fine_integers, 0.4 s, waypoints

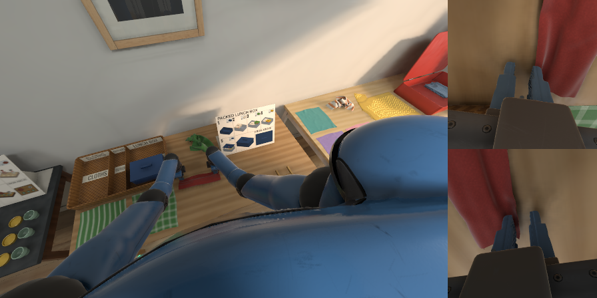R 497 -110 781, -5 1 -100, 99 -15 -5, 20. L 532 115 779, -5 0 -100, -99 15 5, 20. Base. Camera 94 -24 1726, 49 -18 -85, -35 -94 0
49673,-10957,78110,-23541,-20230,529,2032,53223,11501,77902,20295,-23509,-568,2020,0,0,0

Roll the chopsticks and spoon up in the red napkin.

51461,-11197,78257,-23811,-20470,-47,2432,54792,11278,78065,20499,-23751,-72,2420,4,8,2
